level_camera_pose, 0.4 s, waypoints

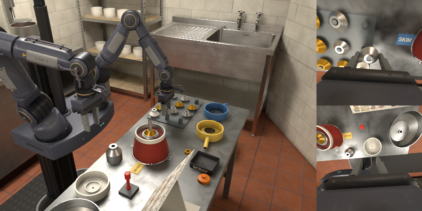R -239 523 782, 0 100 0, -46 0 -89, 40. L 39 759 1265, 0 100 -2, -46 -2 -89, 57. Base. Camera 839, 0 50 87, 100 1 0
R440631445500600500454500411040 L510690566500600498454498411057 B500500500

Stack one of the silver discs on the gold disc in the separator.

L500666537491598483455480413052
